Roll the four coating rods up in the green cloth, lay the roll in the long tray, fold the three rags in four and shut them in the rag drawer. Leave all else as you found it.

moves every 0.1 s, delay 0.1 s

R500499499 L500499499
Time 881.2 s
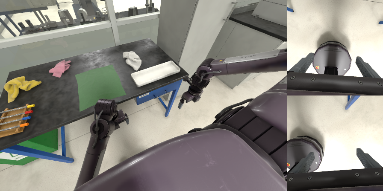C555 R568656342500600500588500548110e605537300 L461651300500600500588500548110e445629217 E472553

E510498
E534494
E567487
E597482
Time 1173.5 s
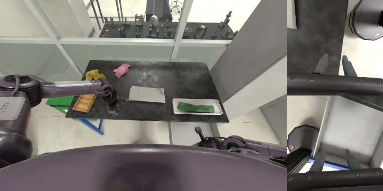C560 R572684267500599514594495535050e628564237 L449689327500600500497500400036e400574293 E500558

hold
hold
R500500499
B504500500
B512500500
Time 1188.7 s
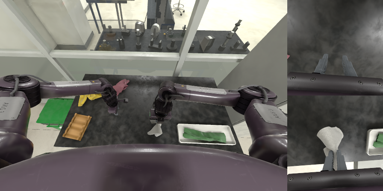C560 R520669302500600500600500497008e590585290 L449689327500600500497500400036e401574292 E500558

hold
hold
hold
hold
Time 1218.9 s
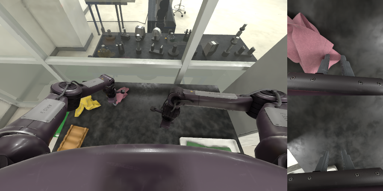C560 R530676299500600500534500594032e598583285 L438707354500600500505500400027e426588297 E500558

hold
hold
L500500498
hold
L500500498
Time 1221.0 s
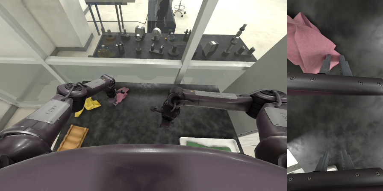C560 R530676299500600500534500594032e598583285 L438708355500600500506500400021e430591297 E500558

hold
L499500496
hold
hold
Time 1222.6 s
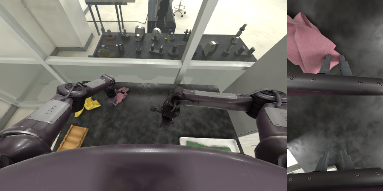C560 R530676299500600500534500594032e598583286 L438708355500600500506500400021e430591297 E500558

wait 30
L499501496500500501496
L499501497
hold
hold
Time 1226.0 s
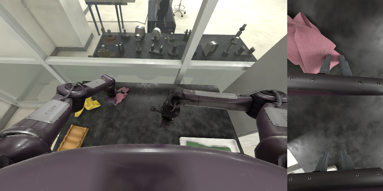C560 R530676299500600500534500594032e598583286 L438708355500600501506501400021e430591297 E500558

hold
hold
L500501495499500500497
L500501496
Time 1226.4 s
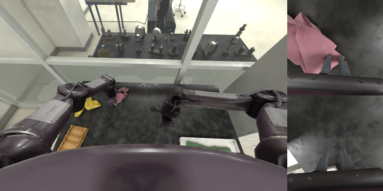C560 R530676299500600500534500594032e598583286 L438708355500600501506501400017e430591297 E500558

L499501495500500500497
L500500495500500500493
hold
L499501495499500500509
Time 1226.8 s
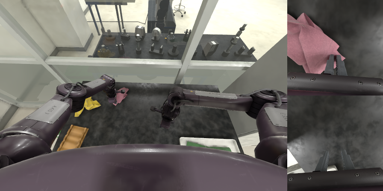C560 R530676299500600500534500594032e598583285 L438708356500600501506501400005e430590297 E500558

hold
L500500495
hold
hold
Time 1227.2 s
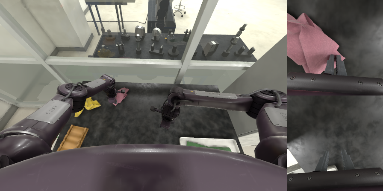C560 R530676299500600500534500594032e598583285 L438708355500600501506501400006e430591297 E500558

hold
hold
L499500497500500500497
hold
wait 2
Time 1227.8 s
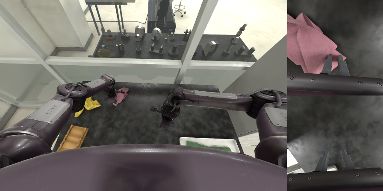C560 R530676299500600500534500594032e598583285 L438708355500600501506501400011e430591297 E500558

hold
hold
hold
L499501496
hold
L499500496
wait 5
L499501496
hold
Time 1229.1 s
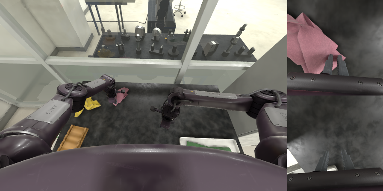C560 R530676299500600500534500594032e598583285 L438708355500600501506501400011e430591297 E500558

hold
L499500496
hold
hold
L499501496
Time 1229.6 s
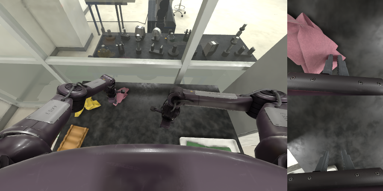C560 R530676299500600500534500594032e598583285 L438708355500600501506501400011e430591297 E500558

hold
L499500496
hold
hold
hold
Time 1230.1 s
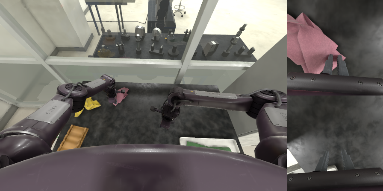C560 R530676299500600500534500594032e598583285 L438708355500600501506501400011e430591297 E500558

hold
hold
hold
L499501496
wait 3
L499500496
hold
hold
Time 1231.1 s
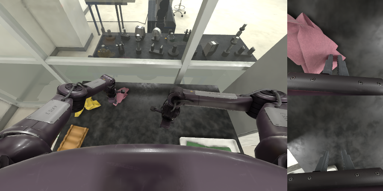C560 R530676299500600500534500594032e598583285 L438708355500600501506501400011e430591297 E500558

hold
L499501496
hold
L499500496
hold
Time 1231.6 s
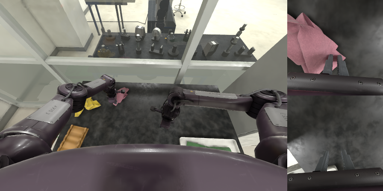C560 R530676299500600500534500594032e598583286 L438708356500600501506501400011e430591297 E500558

hold
L499501496
hold
L499500496
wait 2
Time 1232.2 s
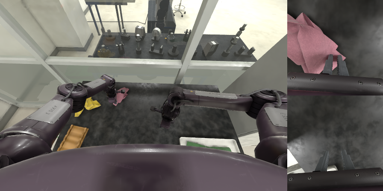C560 R530676299500600500534500594032e598583286 L438708356500600501506501400011e430591297 E500558

hold
L499501496
L499501496500500501497
L499500497
L499500497499500500506
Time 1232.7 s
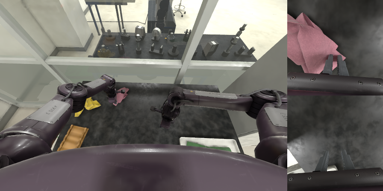C560 R530676299500600500534500594032e598583286 L438708356500600501506501400011e430591297 E500558

hold
L499501496
hold
L499500496500500500497
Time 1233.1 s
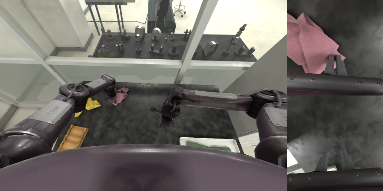C560 R530676299500600500534500594032e598583285 L438708356500600500506500400006e432591297 E500558

hold
hold
L499500496500500500507
hold
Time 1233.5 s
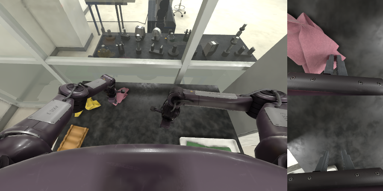C560 R530676299500600500534500594032e598583285 L438708356500600501505501400002e431591297 E500558

hold
hold
hold
L499501497499500501497
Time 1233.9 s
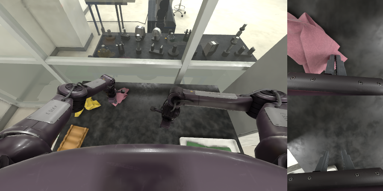C560 R530675299500600500534500594032e598583285 L438708356501600501505501400004e430591297 E500558

hold
L500500496
L500500496
hold
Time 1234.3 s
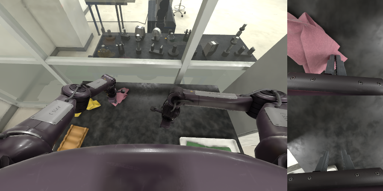C560 R530676299500600500534500594032e598583286 L438708356500600500505500400001e432591297 E500558

L499500496
hold
L499499496500500500500
hold
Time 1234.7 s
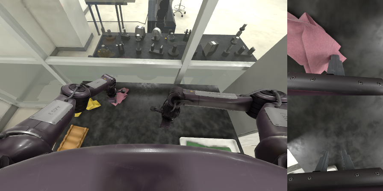C560 R530676299500600500534500594032e598583285 L438708356500600500505500400000e433591297 E500558

L499500496
hold
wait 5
L499497497
L499497496
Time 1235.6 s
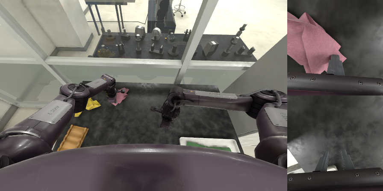C560 R530676299500600500534500594032e598583285 L438708356500600500505500400000e432591297 E500558

L499496495
L499495494
L498496491
L498499489
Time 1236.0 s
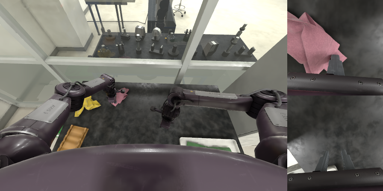C560 R530675299500600500534500594032e598583285 L438707354500600500505500400000e426589297 E500558

L499501492
L500503496
L501504498
L501503498
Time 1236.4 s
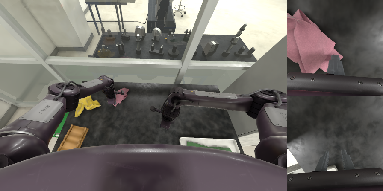C560 R530675299500600500534500594032e599583285 L437708352500600500506500400000e425589296 E500558

hold
hold
hold
L500499498
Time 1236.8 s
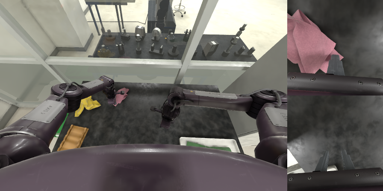C560 R530676299500600500534500594032e598583286 L437708353500600500506500400000e426590297 E500558

hold
hold
L500499498
L500498498
hold
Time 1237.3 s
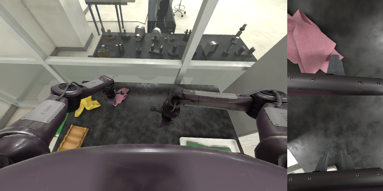C560 R530676299500600500534500594032e598583285 L438708353500600500505500400000e426590296 E500558

hold
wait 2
L500500497500500500510
L500501497500500500507
L500501497
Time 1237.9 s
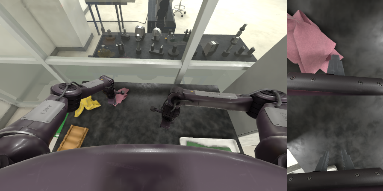C560 R530675299500600500534500594032e598583285 L438708353500600500506500400000e426590296 E500558

hold
L499501497
hold
hold
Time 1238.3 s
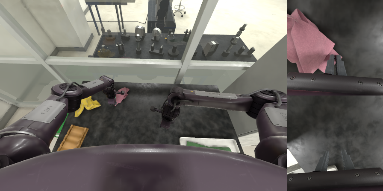C560 R530676299500600500534500594032e598583286 L437708353500600500505500400004e426590296 E500558

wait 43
L500501497500500500511
hold
L500500497500500500522
hold
L500500498499500500511
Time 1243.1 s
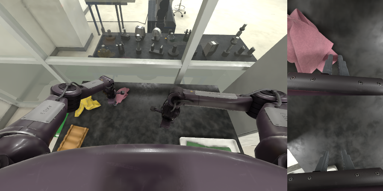C560 R530676299500600500534500594032e598583286 L438708353500600501505501400025e426590296 E500558

hold
hold
hold
hold
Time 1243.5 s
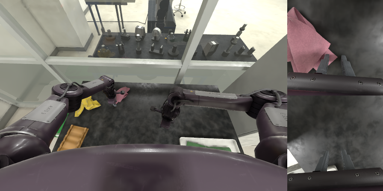C560 R530676299500600500534500594032e598583285 L438708353500600500505500400030e427590296 E500558

L500500497501500500500
L500500497503500500500
L500501497504500500500
L499501497505500500500
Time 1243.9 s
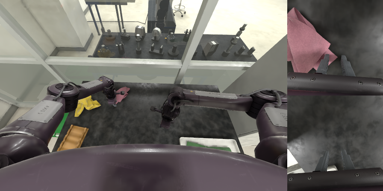C560 R530676299500600500534500594032e598583285 L438709353500600504505504400030e422589296 E500558

L499501497504500500500
L500500498502500500500
L500500498501500501496
L500501499
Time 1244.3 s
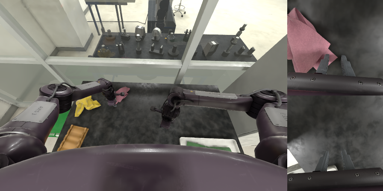C560 R530675299500600500534500594032e598583285 L438709353500600508505508400030e419589295 E500558

L500501500501500500493
L500501501
L500501502502500500500
L500501502502500500495
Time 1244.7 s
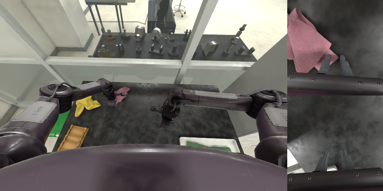C560 R530676299500600500534500594032e598583286 L438709354499600509505509401023e418589295 E500558

L500501502502500500500
L500500501502500500496
L500500502502500500500
hold
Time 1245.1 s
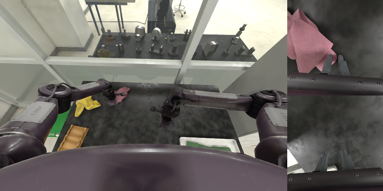C560 R530676299500600500534500594032e598583286 L438709354499599512505512401014e418589295 E500558

L500500500501500500497
L500500499501500500493
hold
L499501498500500500509
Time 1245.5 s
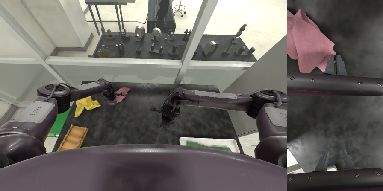C560 R530676299500600500534500594032e598583285 L438709355499599513505513401005e417589294 E500558

hold
hold
hold
hold
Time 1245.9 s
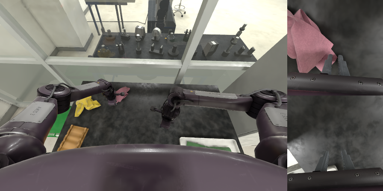C560 R530676299500600500534500594032e598583285 L438709355499599513505513401014e417589294 E500558

hold
L500500497500500500495
L500501498501500500500
L500501499502500500495
L499501500502500500500
L499501502502500500500
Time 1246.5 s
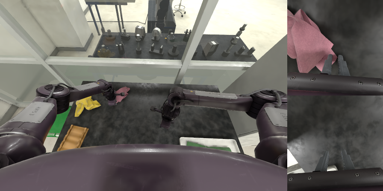C560 R530676299500600500534500594032e598583286 L438709355499599514505514401014e416589294 E500558

L500500503502500500497
L500500503
hold
hold
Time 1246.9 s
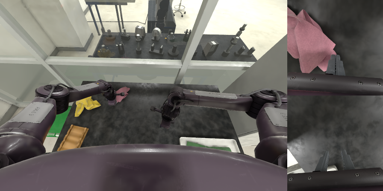C560 R530676299500600500534500594032e598583286 L438709356499599517506517402000e416589294 E500558

hold
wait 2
L500498498
L500496498
L500492497
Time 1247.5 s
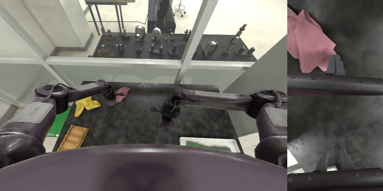C560 R530676299500600500534500594032e598583285 L437708356499599517506517402000e415588294 E500558

L500487495499500500500
L500484493497500500500
L501483493495500500500
L502485494495500500500
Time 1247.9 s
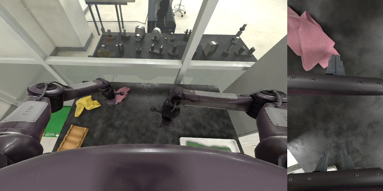C560 R530675299500600500534500594032e599583285 L438704355499599515505515401000e412585294 E500558

L503487495496500500500
L502490495496500500500
L501494496
L501497498
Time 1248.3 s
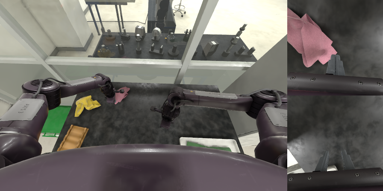C560 R530676299500600500534500594032e598583285 L438698353499600508505508400000e411582295 E500558

hold
hold
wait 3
L500500499
hold
